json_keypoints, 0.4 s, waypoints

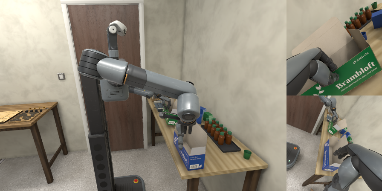R 347 -477 1142, -1 0 -100, 42 91 0, 96, tips 16 -12 122, 29 106 124, 6 107 125, -18 107 121. L 476 206 981, 9 -1 -100, -99 10 -9, 0, tips 16 -39 123, 24 -52 124, 6 -53 124, -13 -53 121. Base. Camera 122 -1011 1535, 11 94 -32, 99 -12 -3
{"right": {"points": [348.3, -477.8, 1261.7, 322.8, -530.1, 1141.8, 371.2, -424.7, 1141.6], "thumb": [16.4, -12.3, 121.7], "index": [29.1, 105.9, 123.5], "middle": [5.6, 107.2, 124.7], "ring": [-18.0, 107.1, 121.1]}, "left": {"points": [465.9, 207.4, 1100.6, 466.3, 207.4, 980.2, 486.1, 205.3, 981.9], "thumb": [16.3, -39.5, 123.0], "index": [23.9, -51.5, 124.4], "middle": [5.6, -52.7, 123.6], "ring": [-13.1, -53.1, 120.6]}, "base": [0.0, 0.0, 0.000]}

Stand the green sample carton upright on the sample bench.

{"right": {"points": [348.2, -477.8, 1261.7, 322.7, -530.1, 1141.8, 371.0, -424.7, 1141.6], "thumb": [16.5, -12.4, 121.7], "middle": [5.6, 107.5, 124.7], "ring": [-17.8, 106.6, 120.6]}, "left": {"points": [445.4, 209.5, 1086.3, 453.3, 208.4, 966.2, 473.0, 206.4, 969.2], "thumb": [18.3, -53.4, 117.8], "index": [23.0, -41.7, 120.3], "middle": [5.6, -50.2, 122.5], "ring": [-13.3, -51.1, 119.8]}, "base": [-0.1, 0.0, 0.000]}
